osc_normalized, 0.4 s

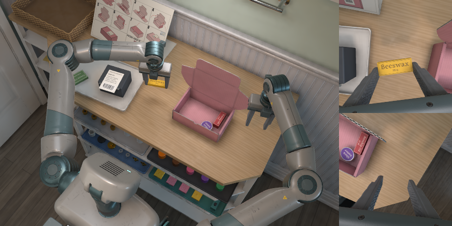R 673 -237 1022, -2 2 -100, 34 -94 -2, 60. L 639 225 989, 16 7 -98, 37 -93 -1, 79. Base. Camera -110 -291 2224, 45 27 -85, 54 -84 2

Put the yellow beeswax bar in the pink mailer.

[0.000, -0.003, -0.001, 0.000, 0.000, 0.000, 0.06, -0.033, -0.695, -0.024, -0.005, 0.007, -0.349, -0.14, 0.000, 0.000, 0.000]
